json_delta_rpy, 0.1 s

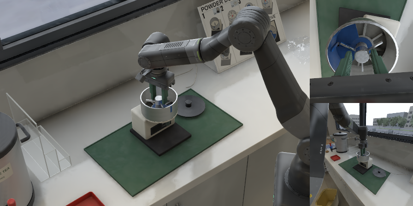R 604 -179 187, -1 0 -100, 91 -41 0, 37. Camera 276 1210 1367, 18 -74 -64, -98 -21 -4

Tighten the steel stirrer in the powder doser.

{"arm": {"rotation": {"roll": 0.0, "pitch": 0.0, "yaw": 11.0}}}
